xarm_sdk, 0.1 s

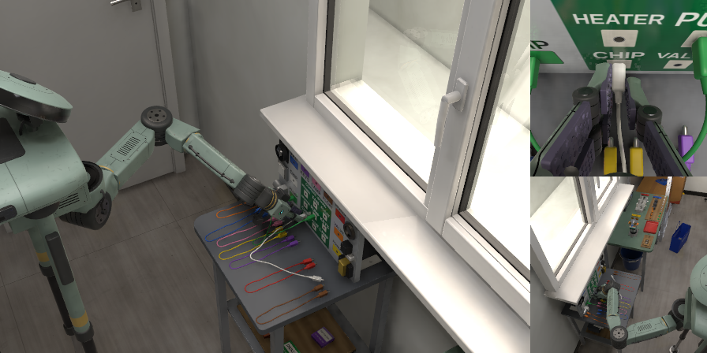R 811 -158 805, 64 -4 -77, -7 -100 0, 11. Base. Camera -63 -1390 2361, 39 63 -68, 84 -54 -1
arm.set_servo_cartesian([811.0, -158.0, 804.8, -179.7, -39.9, -4.4])
arm.set_gripper_position(78)
base.move(0.0, 0.0, 0.0)

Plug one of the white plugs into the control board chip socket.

arm.set_servo_cartesian([817.2, -159.3, 803.8, -180.1, -41.0, -4.4])
arm.set_gripper_position(1)
base.move(0.2, 0.0, 0.0)
